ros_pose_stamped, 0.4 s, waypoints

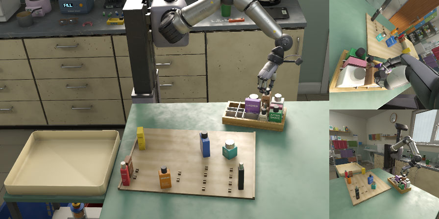R 459 -363 134, -1 -1 -100, -73 -68 1, 17, tips 13 24 104, 20 53 105, 5 53 105, -8 35 51. Base. Camera 268 -1876 1102, -13 81 -57, 99 10 -8
pose: {position: {x: 0.4595, y: -0.3626, z: 0.1338}, orientation: {x: 0.916, y: -0.400, z: -0.001, w: 0.004}}
gripper: {position: 0.0167}
thumb: {thumb_x: 0.0126, thumb_y: 0.0238, thumb_z: 0.1044}
index: {index_x: 0.0196, index_y: 0.0534, index_z: 0.1052}
middle: {middle_x: 0.0050, middle_y: 0.0528, middle_z: 0.1055}
ring: {ring_x: -0.0082, ring_y: 0.0347, ring_z: 0.0515}
base: {forward: 0.0000, left: 0.0000, turn_left: 0.000}

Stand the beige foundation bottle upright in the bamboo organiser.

pose: {position: {x: 0.4592, y: -0.3629, z: 0.1300}, orientation: {x: 0.916, y: -0.400, z: -0.002, w: 0.004}}
gripper: {position: 0.0020}
thumb: {thumb_x: 0.0126, thumb_y: 0.0288, thumb_z: 0.1034}
index: {index_x: 0.0197, index_y: 0.0522, index_z: 0.1052}
middle: {middle_x: 0.0050, middle_y: 0.0499, middle_z: 0.1048}
ring: {ring_x: -0.0082, ring_y: 0.0348, ring_z: 0.0515}
base: {forward: 0.0002, left: 0.0002, turn_left: 0.000}
